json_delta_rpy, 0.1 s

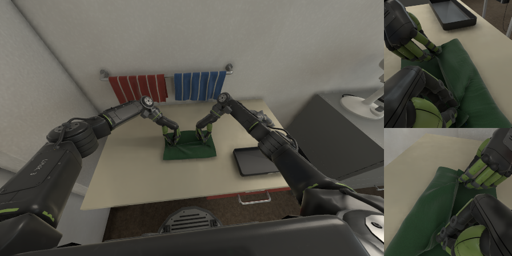R 460 -106 809, -54 2 -84, 5 100 0, 0, tips 13 46 122, 23 46 124, 3 53 126, -13 48 122, -28 50 109. L 464 56 811, -54 -1 -84, -2 100 0, 0, tips 16 -44 121, 21 -57 125, 4 -56 125, -13 -51 122, -28 -53 109. Base. Head -6 50. Camera 100 -8 1357, 63 -6 -77, -10 -100 0

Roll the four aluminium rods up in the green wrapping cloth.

{"right": {"position": {"x": 0.5, "y": -0.5, "z": -0.1}, "grip": 0.18, "thumb": {"thumb_x": -0.7, "thumb_y": -10.6, "thumb_z": 1.9}, "index": {"index_x": 0.4, "index_y": 8.5, "index_z": 1.1}, "middle": {"middle_x": 0.0, "middle_y": 6.7, "middle_z": 0.9}, "ring": {"ring_x": 0.4, "ring_y": 4.3, "ring_z": -0.4}, "little": {"little_x": 0.4, "little_y": 6.8, "little_z": -0.4}}, "left": {"position": {"x": 0.2, "y": 0.4, "z": 0.0}, "grip": 0.22, "thumb": {"thumb_x": -0.4, "thumb_y": 8.8, "thumb_z": 1.5}, "index": {"index_x": 0.3, "index_y": -6.9, "index_z": 0.5}, "middle": {"middle_x": 0.3, "middle_y": -5.2, "middle_z": 0.3}, "ring": {"ring_x": 0.0, "ring_y": -6.8, "ring_z": 0.5}, "little": {"little_x": 0.0, "little_y": -4.3, "little_z": -0.4}}}
